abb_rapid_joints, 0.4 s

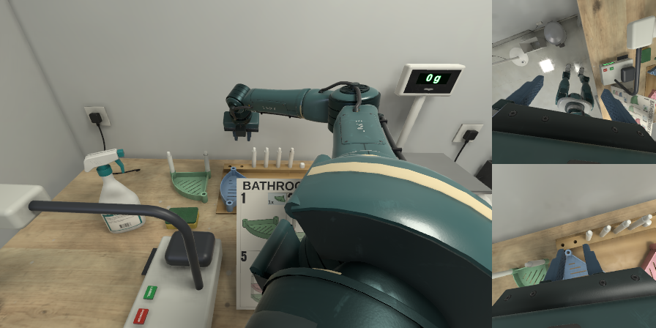R joints 105 81 -114 74 -113 64 63, 465 -686 189, 26 -46 -85, -88 -48 -1, 34. L joints 152 19 -121 79 -34 100 -132, 403 106 516, 0 0 -100, 0 -100 0, 110. Torso joints 502. Base. Head -58 34. Camera 75 -75 568, 43 -70 -57, -85 -52 0
T_ROB_R: MoveAbsJ [105.2,80.6,-114.4,74.2,-113.4,64.0,63.0], vmax, fine, tool0;
T_ROB_R: g_MoveTo 33.6;
T_ROB_L: MoveAbsJ [152.4,19.2,-121.3,78.9,-33.7,99.8,-132.4], vmax, fine, tool0;
T_ROB_L: g_MoveTo 110.0;
Set_torso [502.2];
Set_base [0.0,0.0,0.0];
Set_head [-58.4,34.4];

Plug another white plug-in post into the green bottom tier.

T_ROB_R: MoveAbsJ [103.2,85.4,-112.3,62.1,-102.3,64.9,47.3], vmax, fine, tool0;
Set_head [-58.3,34.4];
